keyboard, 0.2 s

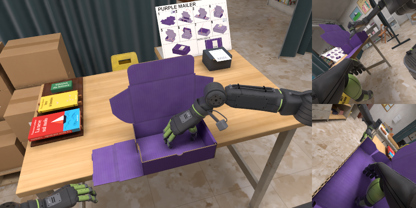R 53 644 545, -4 99 10, -97 -1 -26, 71, tips 13 4 124, 22 91 125, 4 89 125, -13 89 122, -28 91 109. L -283 740 358, 39 89 24, -76 46 -47, 62, tips 15 -8 125, 21 -85 126, 4 -85 126, -13 -86 122, -28 -88 109. Base. Camera 1461, -4 64 76, 100 6 0

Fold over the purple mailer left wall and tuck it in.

R> w1 x2 L> d1 f3 x1
